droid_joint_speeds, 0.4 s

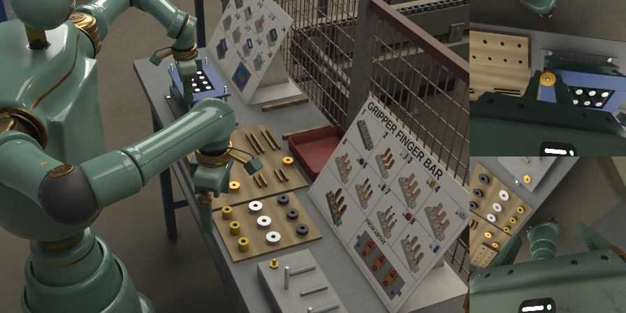R joints 121 49 -105 104 -109 109 -152, 471 -245 220, 0 -1 -100, -17 -98 1, 110. L joints 99 84 -95 138 121 -106 -75, 322 332 121, 2 0 -100, -30 95 -1, 28. Torso joints 329. Base. Camera 607 -1144 1041, -8 79 -61, 100 9 -2

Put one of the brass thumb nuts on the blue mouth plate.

[0.01, 0.00, 0.00, 0.00, 0.00, 0.01, 0.00, 0.00, 0.16, 0.01, -0.16, 0.00, 0.01, 0.02, -2.24, 1.00, -0.002, 0.000, 0.000, 0.000]
